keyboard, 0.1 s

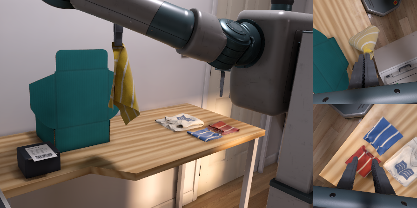R 359 338 1423, 0 100 0, -95 0 32, 34. L -123 84 1022, 0 100 0, 36 0 -93, 2. Base. Camera 547, 2 27 96, 100 -6 0

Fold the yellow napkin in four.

L> z3
